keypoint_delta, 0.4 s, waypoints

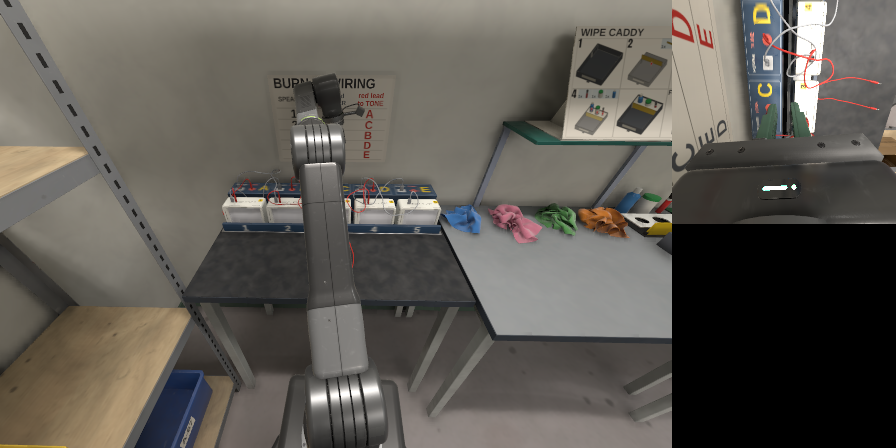R 20 363 833, 20 98 2, 8 0 -100, 19. Base. Head 3 38. Camera 623, 0 62 79, 100 0 0

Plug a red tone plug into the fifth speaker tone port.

R544505442418505484443505490 B500500500
